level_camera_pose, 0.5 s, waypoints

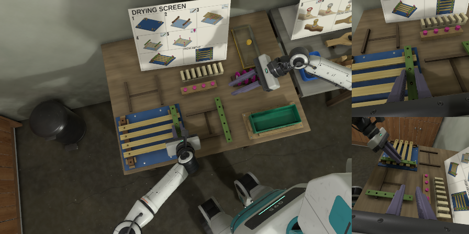R 228 946 362, -71 68 -16, -22 -1 97, 30. L 1 1070 226, -15 75 64, 97 0 23, 23. Base. Camera 1921, -1 97 25, 100 1 0
R557737340429568484478499597030 L500768306485575564597500523023 B500500500

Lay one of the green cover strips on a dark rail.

L500768306485575564597500523038
